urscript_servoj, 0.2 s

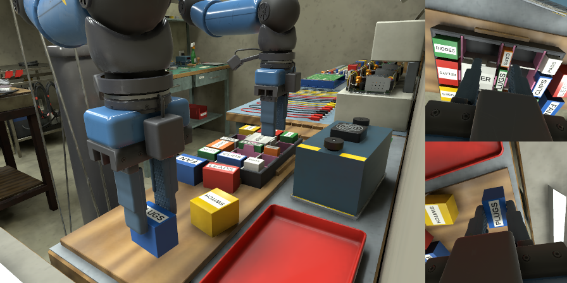R joints 20 12 81 0 -93 -11, 484 -363 97, 0 0 -100, -15 -99 0, 30. L joints -27 16 74 0 -90 25, 486 5 95, 0 0 -100, -4 -100 0, 42. Torso joints 845. Base. Camera 699 -567 281, -51 79 -34, 85 53 -3
servoj([0.3488, 0.2047, 1.4175, 0.0021, -1.6212, -0.1955]) # right
rq_move(172) # right
servoj([-0.4749, 0.2851, 1.2987, 0.0029, -1.5792, 0.4322]) # left
rq_move(140) # left
set_torso([0.845])
set_base([0.000, 0.000, 0.0000])

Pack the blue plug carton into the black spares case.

servoj([0.2586, 0.1721, 1.5144, 0.0024, -1.6868, -0.3146]) # right
rq_move(178) # right
servoj([-0.3877, 0.1855, 1.4713, 0.0032, -1.6533, 0.3467]) # left
rq_move(51) # left
